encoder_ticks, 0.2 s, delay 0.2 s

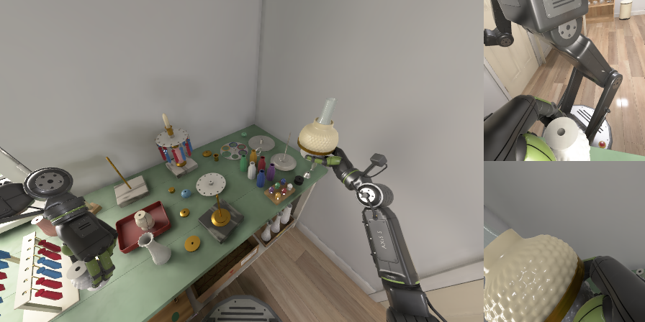R joints 8 27 6 110 -126 37 -116, 563 -252 291, 56 82 -11, 83 -56 0, 72, tips 15 5 124, 24 91 125, 5 93 125, -10 43 56, -22 41 51. L joints 71 91 -83 118 125 -96 -75, 197 354 217, -40 14 -91, 33 94 0, 43, tips 15 -16 124, 24 -76 125, 6 -74 126, -10 -42 56, -22 -42 51. Torso joints 451. Base. Head 1 43. Camera 106 2 666, 73 1 -68, 1 -100 0
2141,2352,2121,3301,615,2466,732,72,15,5,124,24,91,125,5,93,125,-10,43,56,-22,41,51,2853,3079,1104,3388,3467,958,1196,43,15,-16,124,24,-76,125,6,-74,126,-10,-42,56,-22,-42,51,451,0,0,2048,2056,2537

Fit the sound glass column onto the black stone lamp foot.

2142,2353,2122,3303,614,2467,734,57,21,61,107,21,60,122,6,62,118,-11,42,57,-22,41,51,2869,3001,1154,3485,3511,1119,1490,29,16,-42,118,23,-64,123,6,-58,120,-11,-43,56,-21,-41,51,452,0,0,2048,2055,2536
